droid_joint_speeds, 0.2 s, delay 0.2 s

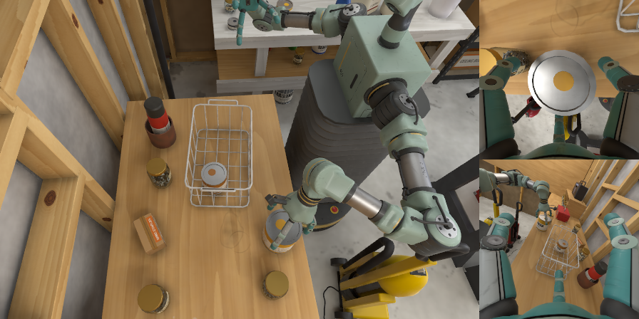R joints 64 34 -15 107 -90 89 -127, 451 -86 377, 2 99 -13, 99 -3 -12, 142, tips 0 -82 147, 71 41 147, -71 41 147. L joints 107 86 -95 123 -140 114 -70, 401 489 115, 28 21 -94, 39 -92 -9, 130, tips 0 73 146, 63 -37 147, -63 -36 147. Torso joints 364. Camera 585 720 951, -8 -49 -87, -99 10 3

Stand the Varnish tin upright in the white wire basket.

[0.00, 0.00, 0.00, 0.00, 0.00, 0.00, 0.00, 0.00, 0.000, 0.000, 0.000, 0.000, 0.000, 0.000, 0.000, 0.000, 0.000, -0.08, 0.00, -0.03, 0.01, -0.01, -0.11, 0.09, 0.08, 0.000, 0.000, 0.000, 0.000, 0.000, 0.000, 0.000, 0.000, 0.000, 0.000]
